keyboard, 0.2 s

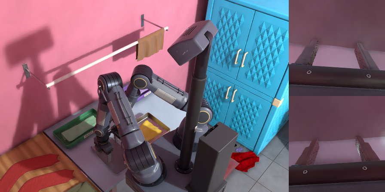R -114 1309 1103, 0 100 0, -69 0 72, 71. L -200 1309 1020, 1 100 0, 69 -1 -72, 71. Base. Camera 1351, 1 65 76, 100 -2 0

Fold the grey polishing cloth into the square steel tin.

R> f4 L> f3 e1
